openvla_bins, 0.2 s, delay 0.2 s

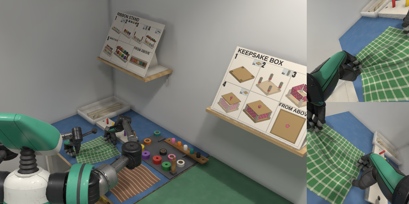R -247 241 1970, -4 89 45, -68 -35 64, 44, tips 15 17 124, 21 76 126, 4 76 125, -13 76 122, -28 79 110. L -426 285 1873, 0 86 50, 55 42 -72, 0, tips 15 -45 122, 23 -57 125, 3 -55 125, -13 -50 122, -28 -53 109. Base. Camera 1165, 1 -88 -47

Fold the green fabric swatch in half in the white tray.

127 130 130 128 128 128 117 128 128 128 128 128 128 128 128 128 128 128 128 128 128 128 128 128 128 128 128 128 0 128 128 128 128 128 128 128 128 128 128 128 128 128 128 128 128 128 128
